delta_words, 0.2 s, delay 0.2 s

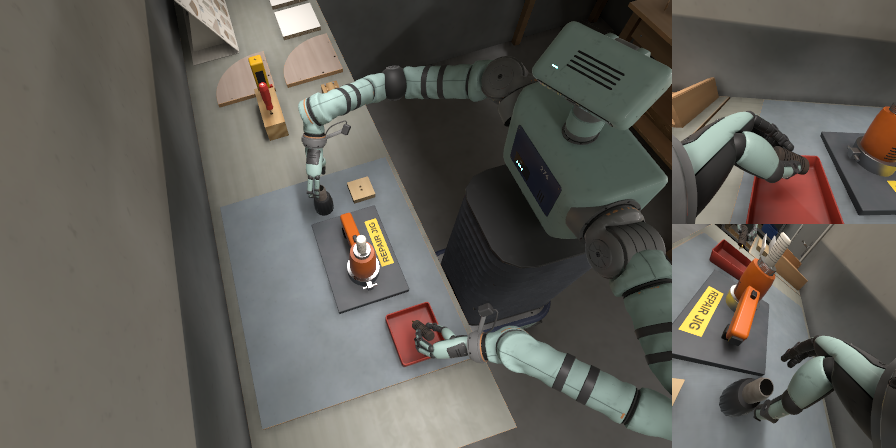R -128 921 620, 0 100 0, -23 0 -97, 67, tips 13 -1 105, 18 78 106, 3 79 105. L 121 944 213, -44 64 63, 82 0 57, 15, tips 13 -24 105, 17 -51 105, 3 -54 106. Base. Camera 1894, -8 88 47, 100 9 0

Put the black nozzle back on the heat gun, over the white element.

R left 2 down 58 away 3 ccw 1 close 13t500506500i500496500m500491500 L right 0 close 15t499491498i500500500m501509497 B500500500
